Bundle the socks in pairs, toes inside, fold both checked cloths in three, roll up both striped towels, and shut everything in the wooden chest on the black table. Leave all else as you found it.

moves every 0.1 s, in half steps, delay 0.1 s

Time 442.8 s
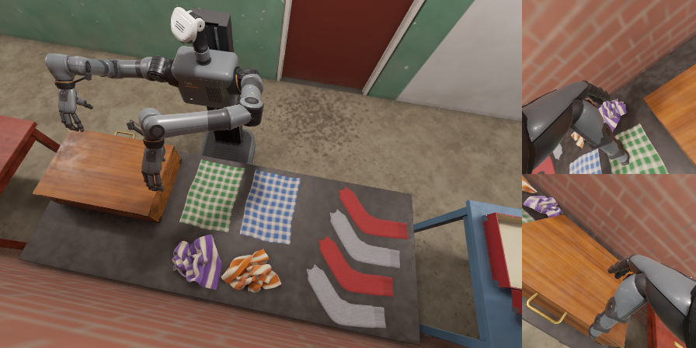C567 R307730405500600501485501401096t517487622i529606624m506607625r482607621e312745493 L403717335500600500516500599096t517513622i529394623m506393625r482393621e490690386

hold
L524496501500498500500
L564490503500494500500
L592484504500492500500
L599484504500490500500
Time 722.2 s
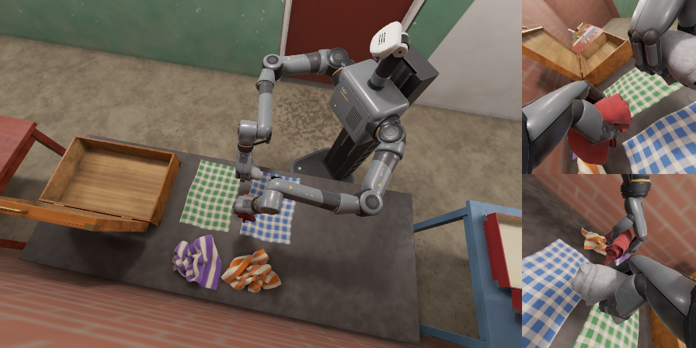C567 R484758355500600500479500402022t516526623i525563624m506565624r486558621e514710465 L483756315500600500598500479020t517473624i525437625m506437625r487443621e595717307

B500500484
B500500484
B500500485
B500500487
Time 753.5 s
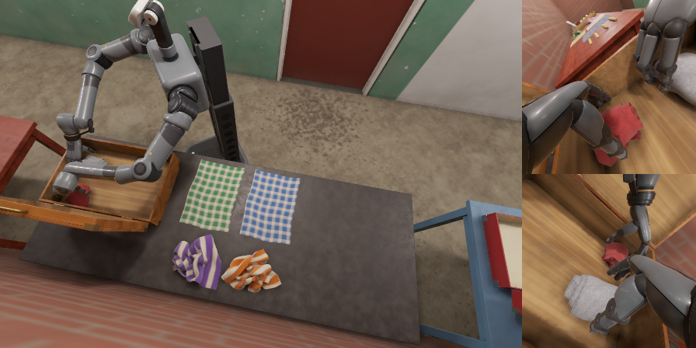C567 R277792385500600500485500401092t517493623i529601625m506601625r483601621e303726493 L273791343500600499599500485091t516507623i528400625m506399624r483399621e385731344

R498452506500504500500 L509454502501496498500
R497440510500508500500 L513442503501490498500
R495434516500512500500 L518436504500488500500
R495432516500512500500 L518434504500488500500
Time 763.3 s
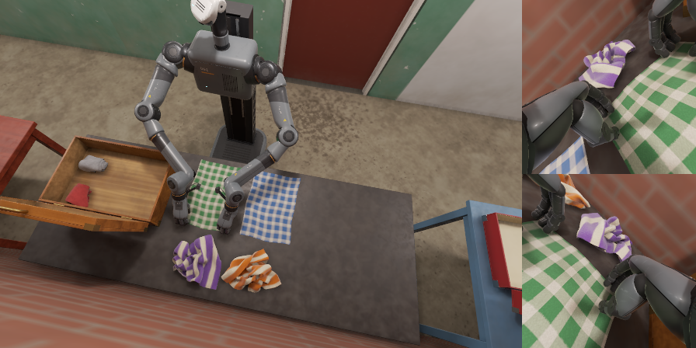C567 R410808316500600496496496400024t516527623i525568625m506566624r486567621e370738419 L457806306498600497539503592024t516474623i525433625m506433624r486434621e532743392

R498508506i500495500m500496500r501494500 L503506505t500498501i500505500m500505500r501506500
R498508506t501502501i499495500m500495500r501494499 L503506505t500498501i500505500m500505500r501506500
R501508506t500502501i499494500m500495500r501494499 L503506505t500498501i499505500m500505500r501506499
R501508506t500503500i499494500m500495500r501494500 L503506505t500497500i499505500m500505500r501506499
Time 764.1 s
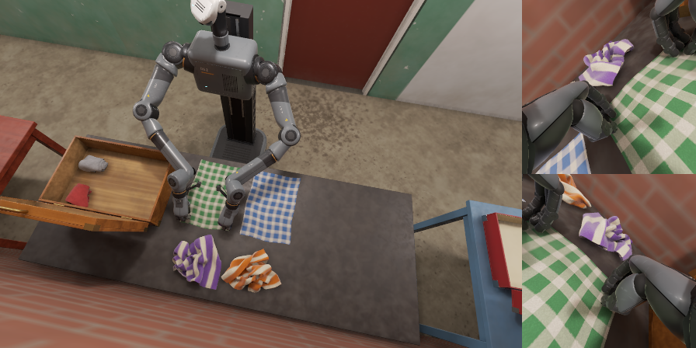C567 R410808318500600496496496400002t516537623i524555625m506555625r487553621e368739421 L458806308498600497539504592004t517465623i524444625m506444625r487447621e534743393

Rt501503501i499493499m500494500r500495500 Lt500497500i499507499m500505500
R499508502t500503500m500494499r500496500 Lt500496500i499507499m500505500
Rt500505500e498492496 Lt500495500m500505500
Rt500506500m500496499 Lm500505500
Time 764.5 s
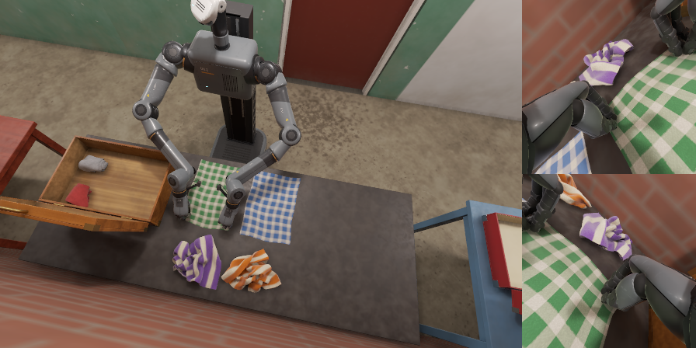C567 R410808319500600496496496400000t516539624i524550625m506549625r487548621e367738421 L459806309498600497539504592000t517462624i524450625m506449625r487452621e534743394

Lt500494499
Rt501510497i500495498 Lt500492499
Rt503525489i499484493m500492496 Lt502482494i499510496m500505497
Rt506539479i498476488m500487493 Lt505468485i498519491m500510494
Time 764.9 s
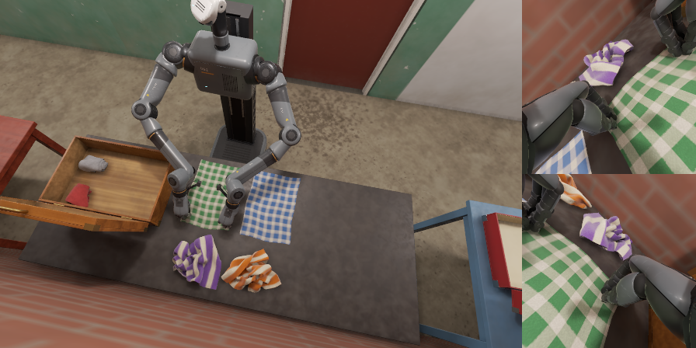C567 R410808319500600496496496400000t516543624i524551625m506548625r487547621e367738420 L459806309498600497539504592000t516460625i524450625m506452625r487452621e534743393

Rt508541475i498473486m500487492 Lt508457474i498526486m500513492
Lt508459475
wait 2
Rt508537477
R499504502t507532481i498478489m500491494r500503500 L500502500t507467480i498521489m500509494r500498500
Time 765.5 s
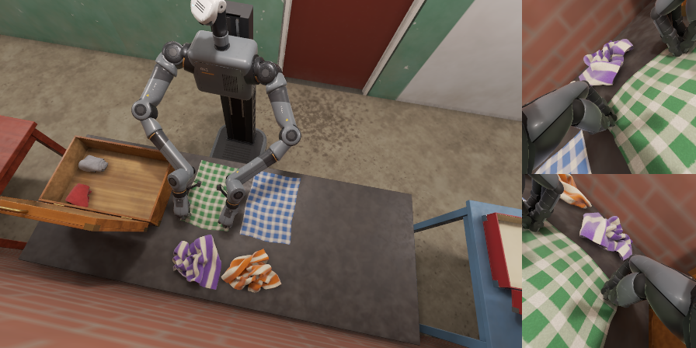C567 R410808319499600496496496400000t516546623i524551625m506548624r487547621e367738420 L459806309498600497539504592000t515456623i524451625m506453625r487452621e535743394

R499496502t503509494i500496497m500508500r499512501 L500496500t503490495i500503498m500491501r499492500
R497490500t501481500i502520501m500525502r498523502 L501488498t502518501i502479502m500477501r498475501
R498484499t502473502i502525500m500530502r498523500 L501484498t501528501i502475500m500475500r497472500
R501486498503500500500t501470502i502521500m500521500r498521499 L498488499t501529502m500482500r498479500
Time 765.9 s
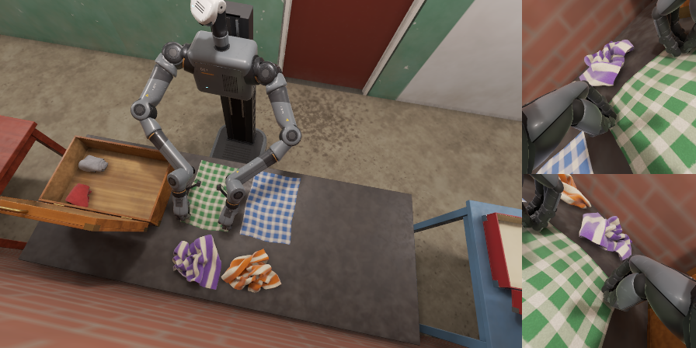C567 R409807319500600496495496400017t517534623i525565626m506568626r486567623e366737421 L459804309498600497539503592015t517467623i525435626m506434625r486432622e535743393

R504494498507500498500t500482501i501513499m500510498r499511498 L495496496504500498500t500518500i501487498m500488499r499490499
R507500498508500499500 L495500496505500497500
L497502498504500498500i500497500
Rt500499500
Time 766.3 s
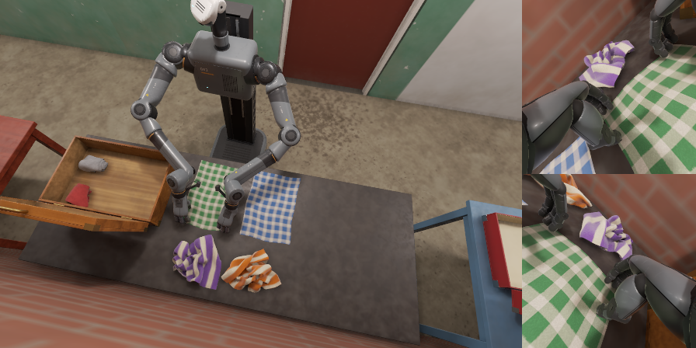C567 R410806318500600501495501400046t517516624i526578625m506578624r485578621e368736419 L458804308500600500539500592045t517484623i526423624m506422624r485422621e533742392

hold
hold
R500500500
R500502500
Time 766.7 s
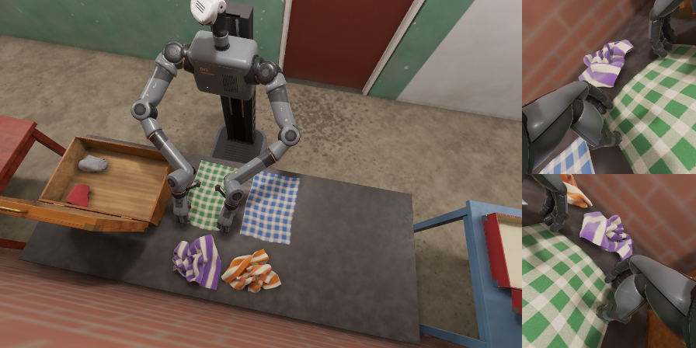C567 R410806318500600501495501400046t517516624i526578625m506578624r485578621e368736419 L458804308500600500539500592046t517485623i526422625m506422624r485422621e533742392

R500506500 L500506500
R500512500 L500510500
R500514500 L499514502
R499514502 L500514500
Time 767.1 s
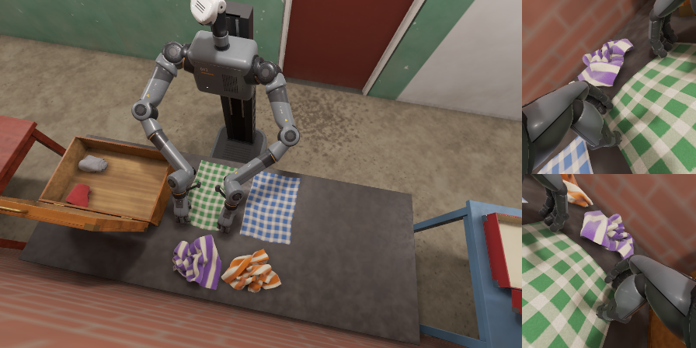C567 R410808318500600501495501400046t517516624i526578625m506578624r485578621e368737419 L458806308500600500539500592046t517485623i526422625m506422624r485422621e533742392

hold
R499508502500502500500 L500506503
hold
Rm500500501 L500506500
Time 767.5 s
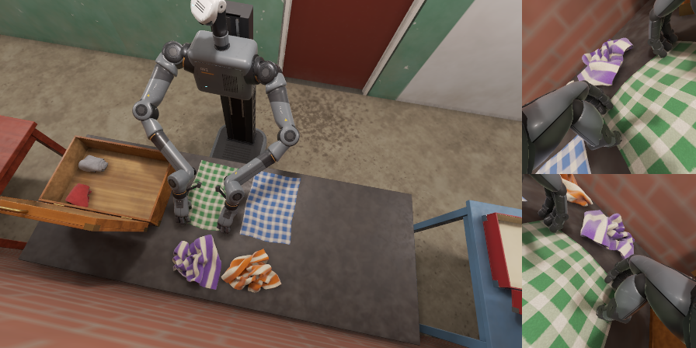C567 R410808318500600500495500400046t516516624i526578625m506578624r485578621e369737419 L458806308499600499539501592046t517485623i526422625m506422624r485422621e533743392

Rt500503500i500497500m500498501r500497500 L500506500t500496500i500503499m500502500r500503500
R499508502t500505500i500495500m500496500r500495500 L500506503t500494500i499505499m500504500r500505500
R499508504m500495500 L502506504i500505500m500504500
R498508509t500505500i500495500m500495500r500495500 L503506505t500495500i500504500m500504500r500505500
R498508509t501505500i500495500m500495500r500495500 L503506505t500496500i500504500m500504500r500505500
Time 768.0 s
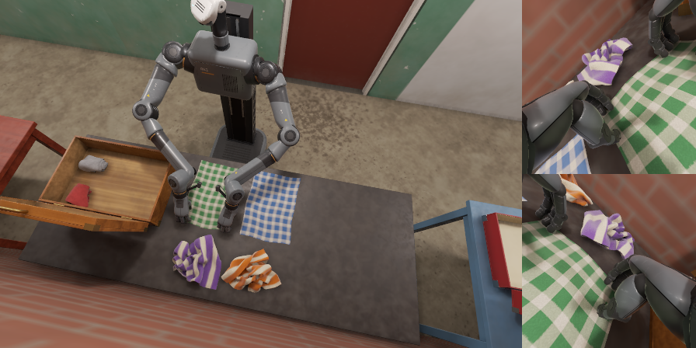C567 R411808319500600500495500400038t516520624i526573625m506574624r485573621e368737420 L458806309499600500539501592037t517480623i526426625m506426624r485427621e533743393

R498508506t501504500i500495500m500495500r500495500 L503506505t500496500i500504500m500504500r500505500
R498508506t500504500i500495500m500495500r500495500 L503506505t500496500i500504500m500504500r500505500
R499508507t500504500i500495500m500495500r500495500 L505506507t500496500i500504500m500504500r500505500
R499508507t500504500i499494500m500495500r500495500 L505506507t500496500i500505500m500504500r500505500
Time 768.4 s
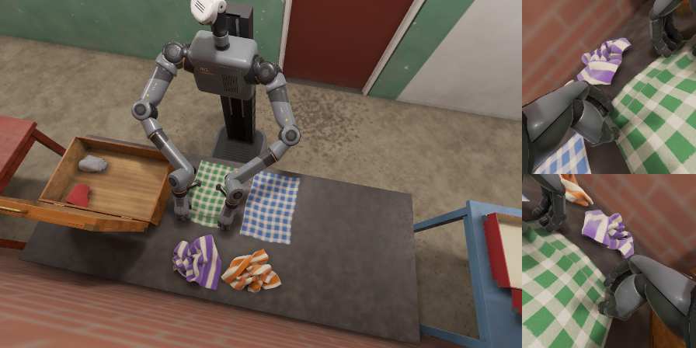C567 R411808320500600500495500400028t516524624i525568625m506568624r486567621e367737420 L458806310499600499539501592029t516475623i526429625m506431624r486433621e534743393

R497508508t501504500i499494500m500495500r500495500 L506506505t501496500m500504500r500505500
R497508508t501504500i499494500m500495500r500495500 L506506505t500497500i500505500m500504500r500505500
R497508508t501504500i499493499m500495500r500495500 L505506507t500497500i500505500m500504500r500505500
R497508508t500505500i499493499m500495500r500495500 L505506507501500498500t500496500i499505500m500504500r500506500
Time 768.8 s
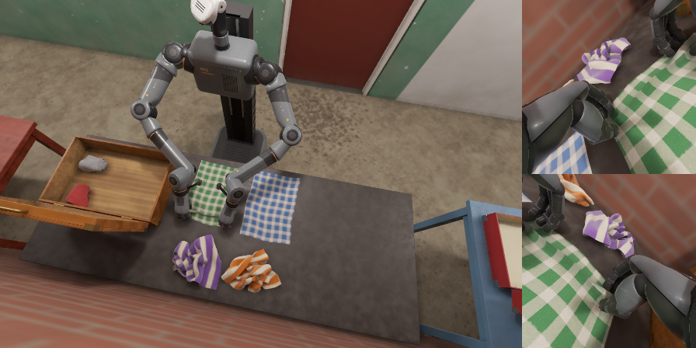C567 R411808321500600500495500400018t517529624i525563625m506562624r486561621e366738421 L459806311499600499539501592020t517471623i525433625m506435624r486439621e536743394

R495508509502500501500t500505500i499493499m500495500r500495500 L506506505t500496500i499506500m500504500r500506500
R497508508t500504500i499495500m500495500r500495500 L506506505t500496500i499506499m500504500r501506500
R498506506t500504500i500495500m500495500r500495500 L505506507t500496500i499506499m500504500r501506500
R497508508t500505500i500495500m500495500r500495500 L505506507t500496500i499506499m500504500r501506500
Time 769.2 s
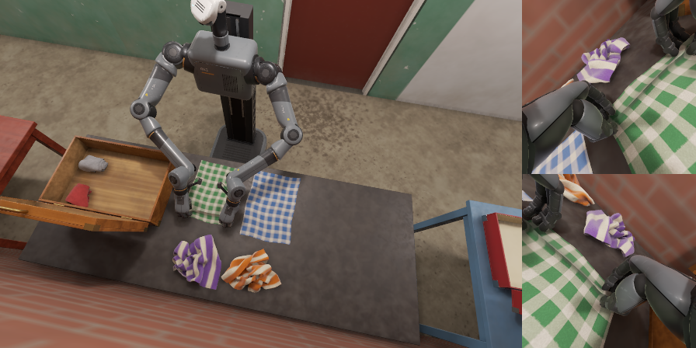C567 R411808323500600500495500400008t517533624i524557625m506558625r487555621e365738422 L459806313499600500539501592011t517466623i525438625m506440624r487446621e537743395

R498508509i499494500m500494500r500495500 L506506505t500496500m500504500r501506500
R497508508i499493499m500499499r500495500 L505506504t500496500i500504500m500504500e506494499
Rt500502499i499492498r500496500 L503506502t500496500i500504500m500504500
Rt501519494i499489496m500493497 Lt500495500i500505500m500505500
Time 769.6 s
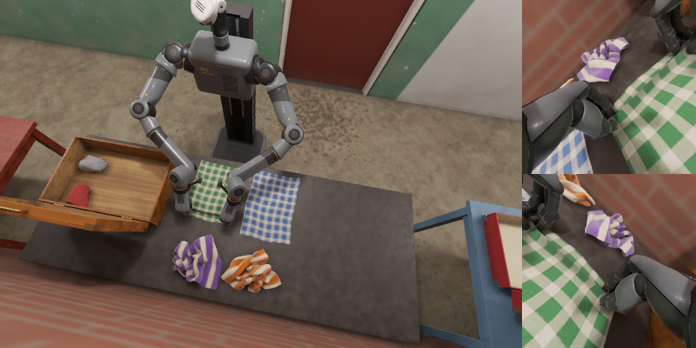C567 R411808324500600500495500400005t517534624i524553626m506557625r487549621e364738422 L460806313499600500539501592003t517462624i525442625m506444625r487452621e538743395

R496508502t504533485i498481491m500488495 Lt500495500i499506500m500505500
Rt506543476i498475486m500485493 Lt500494500i499506500m500506500
Rt505540477 Li499508499m500506499
Rt505539478i498476487 Lt499496499m500502499
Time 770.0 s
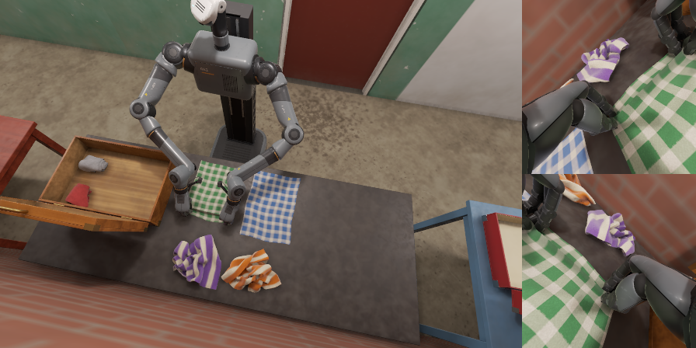C567 R411808324500600500495500400000t517539623i524552625m506554625r487548621e364738422 L460806313499600499539501592000t517462625i524445626m506447626r487452621e538743394

Lt501479492i499513495m500507496
Lt504463483i498522491m500512494
Ri498475487 Lt507453473i498528486m500516492
Lm500515492
